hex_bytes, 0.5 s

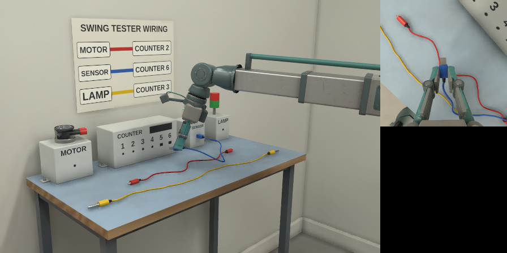R -32 337 1186, -34 94 -1, -4 0 100, 15. Base. Camera 426, 0 23 97, 100 0 0

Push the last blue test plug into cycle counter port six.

77BAE0804690803C1CFFC800800800
